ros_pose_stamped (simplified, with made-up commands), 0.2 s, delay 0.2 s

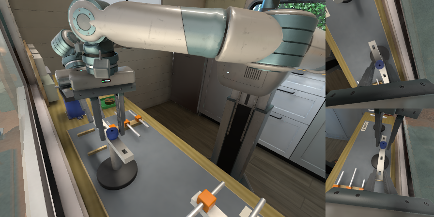R 731 -195 150, 2 63 -77, 100 -5 -1, 24. L 736 -71 167, 0 0 -100, 97 -25 0, 39. Base. Camera 872 259 436, -61 -62 -49, -73 68 5
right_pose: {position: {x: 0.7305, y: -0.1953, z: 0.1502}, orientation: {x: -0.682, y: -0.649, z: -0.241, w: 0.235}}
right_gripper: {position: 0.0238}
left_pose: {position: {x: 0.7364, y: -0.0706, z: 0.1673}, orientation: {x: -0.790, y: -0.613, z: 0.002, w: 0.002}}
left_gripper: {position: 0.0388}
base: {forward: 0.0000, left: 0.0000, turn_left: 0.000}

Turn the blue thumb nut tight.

right_pose: {position: {x: 0.7303, y: -0.1948, z: 0.1498}, orientation: {x: -0.681, y: -0.651, z: -0.239, w: 0.236}}
right_gripper: {position: 0.0005}
left_pose: {position: {x: 0.7366, y: -0.0711, z: 0.1673}, orientation: {x: -0.658, y: -0.753, z: 0.002, w: 0.002}}
left_gripper: {position: 0.0000}
base: {forward: -0.0001, left: 0.0000, turn_left: 0.000}
